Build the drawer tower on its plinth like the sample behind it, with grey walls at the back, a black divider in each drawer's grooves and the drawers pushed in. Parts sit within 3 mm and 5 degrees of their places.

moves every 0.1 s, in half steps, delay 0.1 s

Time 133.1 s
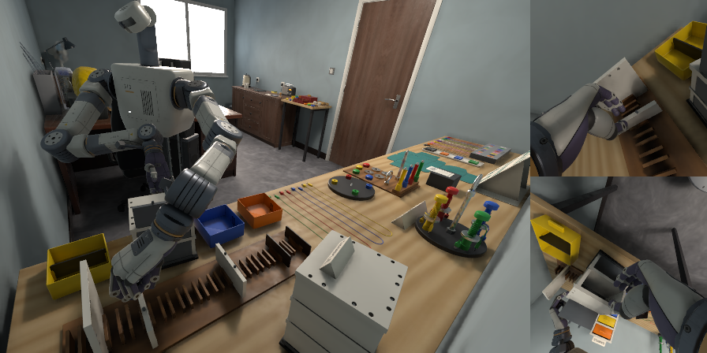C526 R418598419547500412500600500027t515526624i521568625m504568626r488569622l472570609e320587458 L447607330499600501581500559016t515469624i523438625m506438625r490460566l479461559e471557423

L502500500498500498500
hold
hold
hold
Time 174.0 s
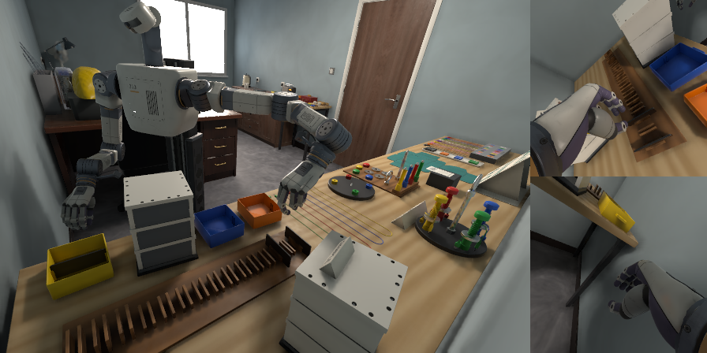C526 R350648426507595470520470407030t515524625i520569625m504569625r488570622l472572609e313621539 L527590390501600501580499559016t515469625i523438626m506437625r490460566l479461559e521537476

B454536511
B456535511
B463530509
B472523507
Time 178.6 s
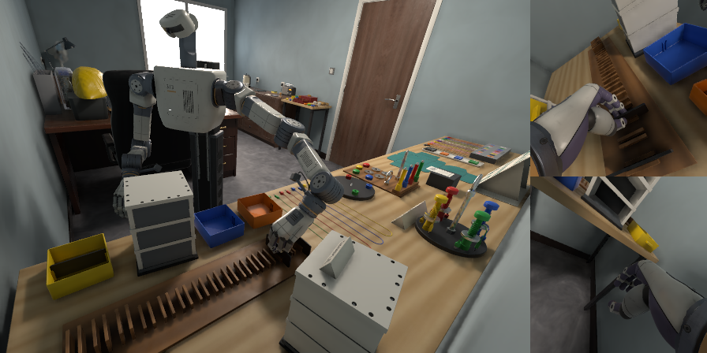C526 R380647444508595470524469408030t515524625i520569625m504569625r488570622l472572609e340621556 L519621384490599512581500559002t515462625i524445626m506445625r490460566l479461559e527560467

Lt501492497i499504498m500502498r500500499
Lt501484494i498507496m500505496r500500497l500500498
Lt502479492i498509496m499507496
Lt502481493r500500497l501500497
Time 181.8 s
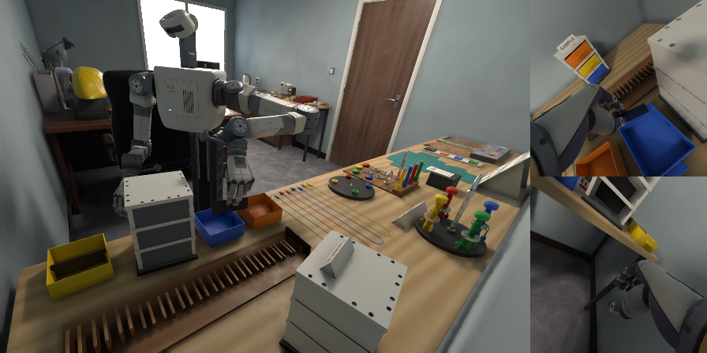C526 R380647444508595470524469408030t515524625i520569625m504569625r488570622l472572609e340621556 L480599406487599489456504590000t515460624i524446626m506446625r490457556l478458550e542550484

L458538523500474500500
L474548515500488500500
L487536508
hold
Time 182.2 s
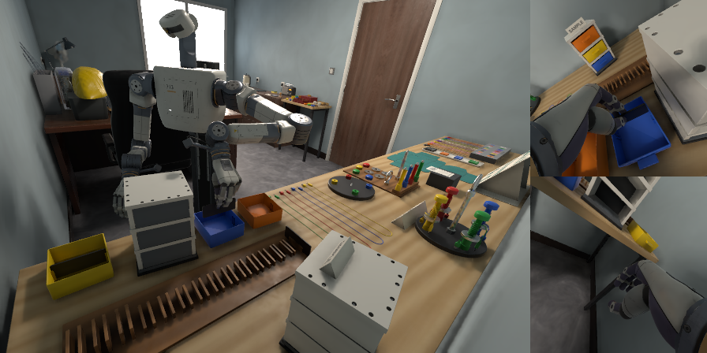C526 R380647444508595470524469408030t515524625i520569625m504569625r488570622l472572609e340621556 L471606410490599487440505580000t515460624i524446626m506446625r490457556l478458550e535558476

hold
hold
hold
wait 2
L502508502502498502500
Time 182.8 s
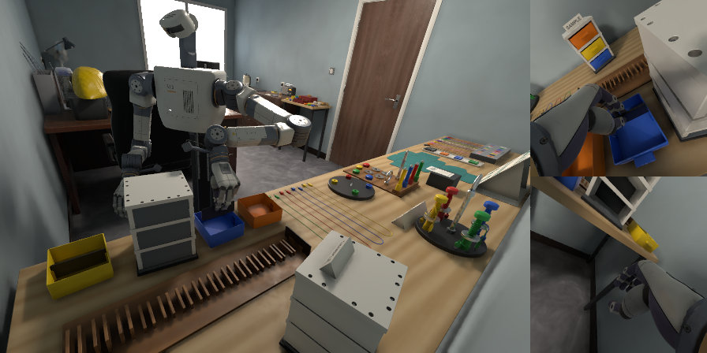C526 R380647444508595470524469408030t515524625i520569625m504569625r488570622l472572609e340621556 L471608410490599487440504580000t515460624i524446626m506446625r490457556l478458550e535559476

L502518502504496504500
L502524500
L500524500
L500526500
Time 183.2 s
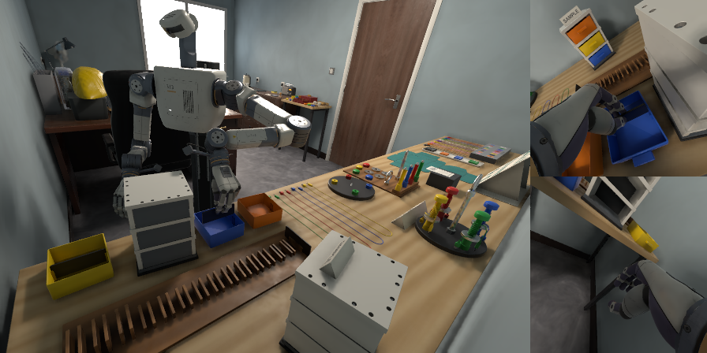C526 R380647444508595470524469408030t515524625i520569625m504569625r488570622l472572609e340621556 L471611411488599489438502579000t515460624i524446626m506446625r490457556l478458550e535560476

L500528500
L500532500
L500532500
L500532500e498504498
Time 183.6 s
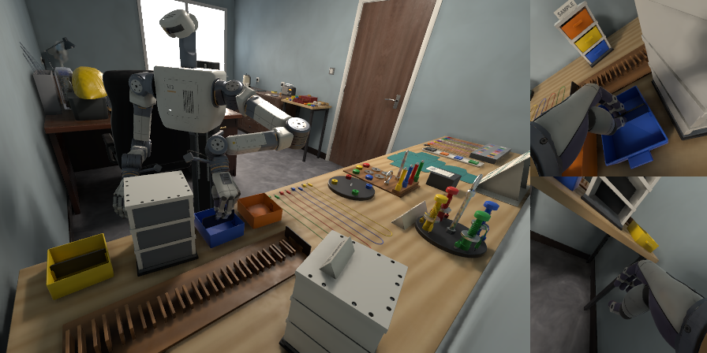C526 R380647444508595470524469408030t515524625i520569625m504569625r488570622l472572609e340621556 L471617411488599489438502579000t515460624i524446626m506446625r490457556l478458550e534562476

L500528500
L500518500
hold
hold
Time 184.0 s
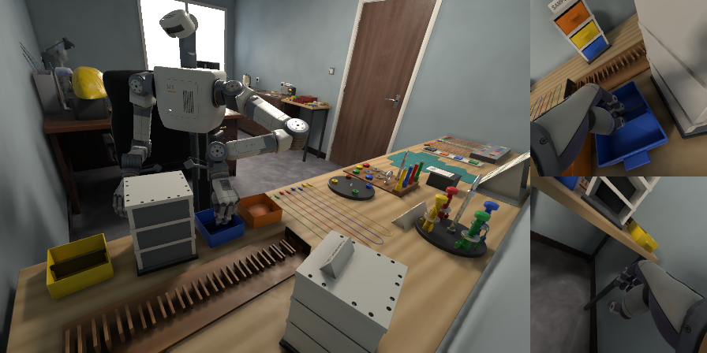C526 R380647444508595470524469408030t515524625i520569625m504569625r488570622l472572609e340621556 L471622411488599488438502579000t515460624i524447626m506446625r490457556l478458550e534563476

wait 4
Lt501491497i499505498m500504498
Lt501500500i500501500m500501500
Lt500502500i500498500m500498500
Lt500504500i500496500m500496500
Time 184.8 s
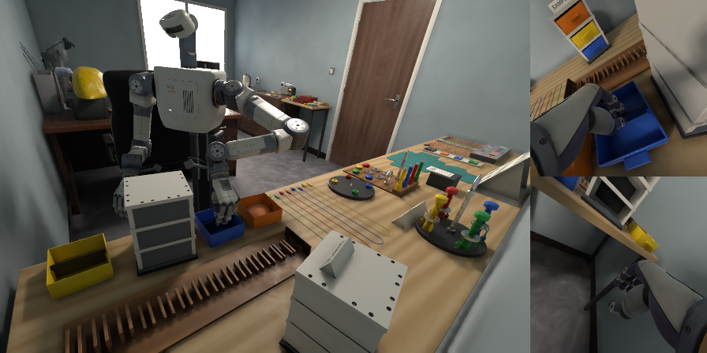C526 R380647444508595470524469408030t515524625i520569625m504569625r488570622l472572609e340621556 L471622411488599488438502579000t515461624i524446626m506446625r490457556l478458550e534563476

Lt500505500i500493500m500493500r500501502l500501501
Lt500505500r500503503l501502505
Lt500503500m500497500r500502506l500501504
Lr500501504l501502504
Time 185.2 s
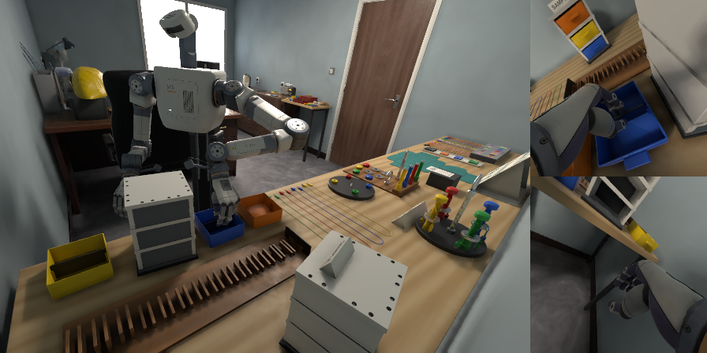C526 R380647444508595470524469408030t515524625i520569625m504569625r488570622l472572609e340621556 L471622411488599489438502579012t515466624i524440626m506439625r490459557l478459552e534563476

Ll500501504
Lr500500502l501501504
L500488500i500501499r500500502
L500466500r500500502
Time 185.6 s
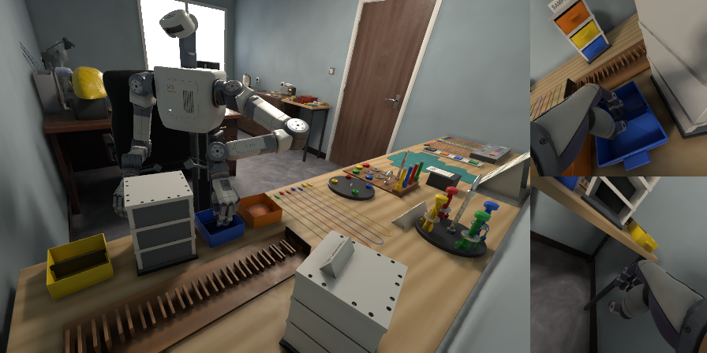C526 R380647444508595470524469408030t515524625i520569625m504569625r488570622l472572609e340621556 L471622411488599489438502579014t515467624i524439626m506439625r490460562l478461558e534563476

L508446497500504500500r500500502l500500501
L520434496500514498500r500500502
L533440492500524496500r500500502
L543456491500532496500
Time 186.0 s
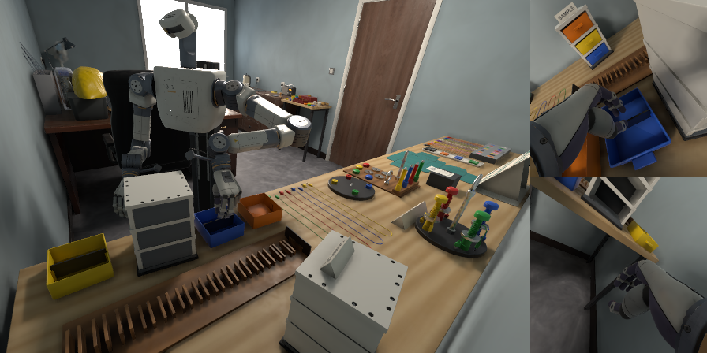C526 R380647444508595470524469408030t515524625i520569625m504569625r488570622l472572609e340621556 L473613410488599489442502581013t515467624i524440625m506439625r490460565l479461559e536559478

L547474489502536496500
L547482489502538496500
L545486489500538496500
L547488489500538496500
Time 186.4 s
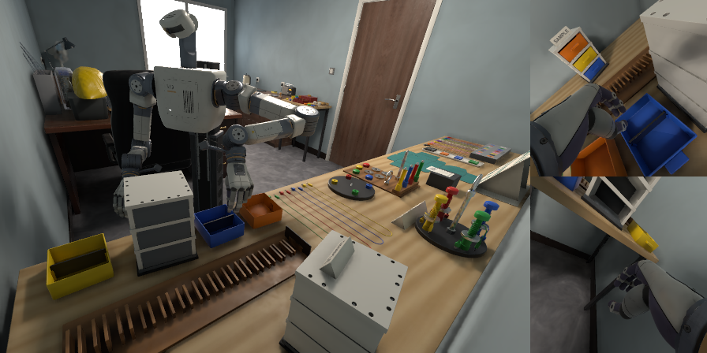C526 R380647444508595470524469408030t515524625i520569625m504569625r488570622l472572609e340621556 L482606408489599492464503593013t515467624i524440625m506439625r490460566l479461559e544550487

L547492489500536496500
L547494489500538498500
L547496491500538496500
L549496490500538496500
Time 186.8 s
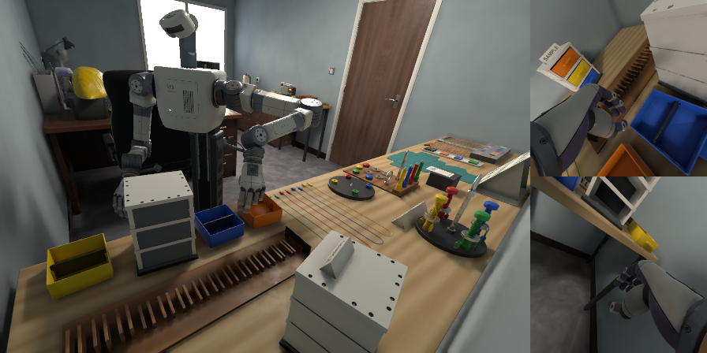C526 R380647444508595470524469408030t515524625i520569625m504569625r488570622l472572609e340621556 L492604406490599495490504599013t515467624i524440625m506439625r490460566l479461559e548544495

L547496489500538496500
L547498489500538496500
L549500488499538494500
L547502489500538496500
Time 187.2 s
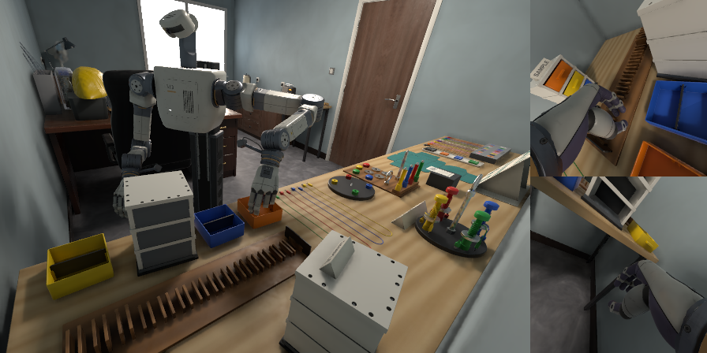C526 R380647444508595470524469408030t515524625i520569625m504569625r488570622l472572609e340621556 L502603404492600497517504598013t515467624i524440625m506439625r490460566l479461559e550540500

L547502489500538496500
L549502488500540496500
L549504488499540494500
L549506488499538494500
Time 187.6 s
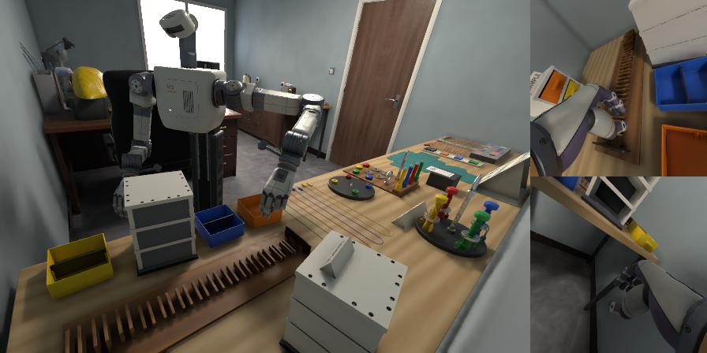C526 R380647444508595470524469408030t515524625i520569625m504569625r488570622l472572609e340621556 L512603401495600499543503590013t515467624i524440625m506439625r490460566l479461559e550541500

L551508488500538496500
L553510488500540496500
L559516487499540494500
L565524484499538494500
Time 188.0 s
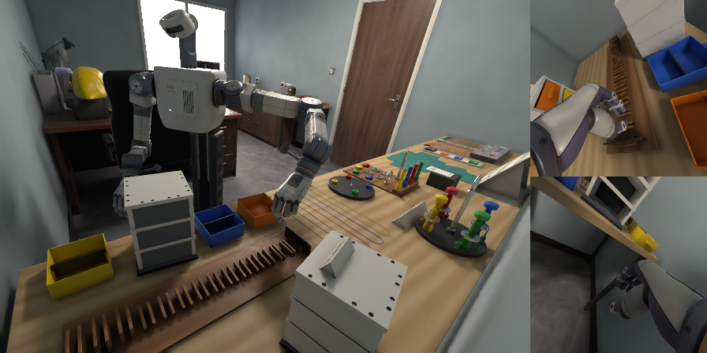C526 R380647444508595470524469408030t515524625i520569625m504569625r488570622l472572609e340621556 L523605399497600500566502575013t515467624i524440625m506439625r490460566l479461559e548544495

L557534485500530496500e477524454
L541544491500518498500
L524538495
hold
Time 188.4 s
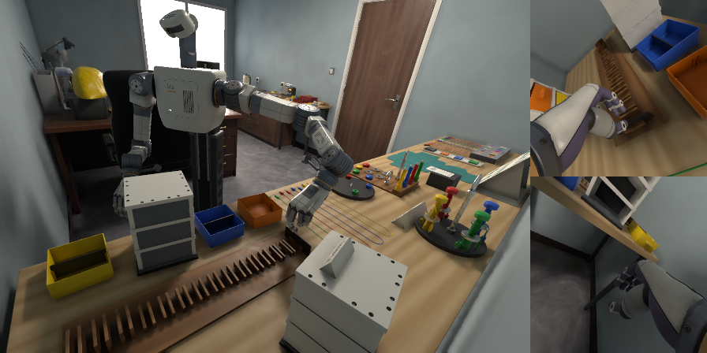C526 R380647444508595470524469408030t515524625i520569625m504569625r488570622l472572609e340621556 L534611396500600500581501559013t515467624i524440625m506439625r490460566l479461559e543549486

L502506500
L500500500
hold
hold
hold
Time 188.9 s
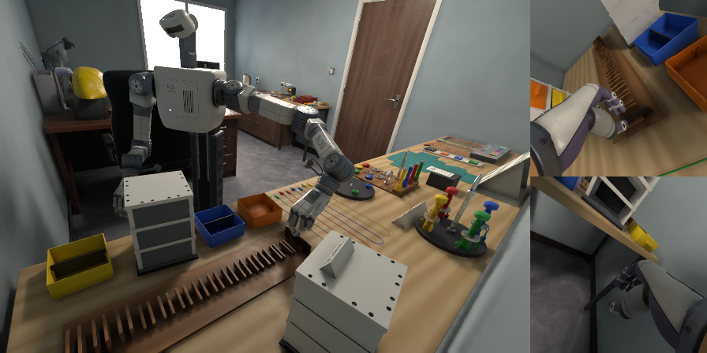C526 R380647444508595470524469408030t515524625i520569625m504569625r488570622l472572609e340621556 L535614396500600500581500559013t515467624i524440625m506439625r490460566l479461559e543550485

hold
L500512500
L500524500502500500500
L500532500
L500530500
L500520500
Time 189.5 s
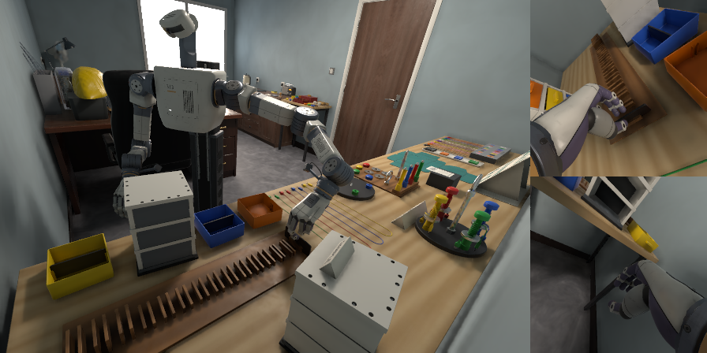C526 R380647444508595470524469408030t515524625i520569625m504569625r488570622l472572609e340621556 L535618396500600501581500559013t515467624i524440625m506439625r490460566l479461559e542552484

hold
hold
hold
Lt500495500i500504500m500504500
hold
